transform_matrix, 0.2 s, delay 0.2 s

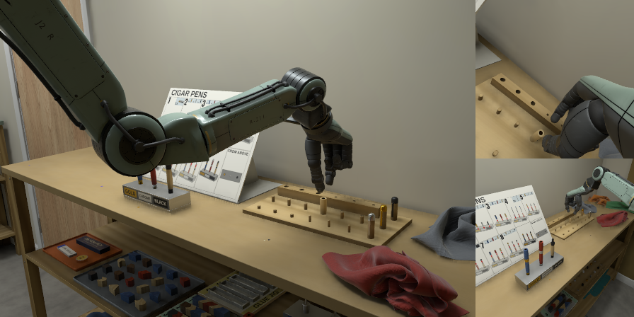R 729 108 91, 5 3 -100, 89 45 6, 13, tips 19 33 148, 20 79 150, 8 53 89, -13 49 80. Camera 134 -702 414, 41 88 -26, 90 -43 -4
matrix: -0.453 0.890 0.048 0.729 0.891 0.452 0.027 0.108 0.002 0.055 -0.998 0.091; gripper: 0.013; thumb: 0.019 0.033 0.148; index: 0.020 0.079 0.150; middle: 0.008 0.053 0.089; ring: -0.013 0.049 0.080

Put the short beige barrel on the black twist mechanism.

matrix: -0.452 0.890 0.055 0.730 0.892 0.451 0.023 0.107 -0.004 0.060 -0.998 0.088; gripper: 0.014; thumb: 0.020 0.033 0.148; index: 0.020 0.080 0.151; ring: -0.013 0.049 0.079
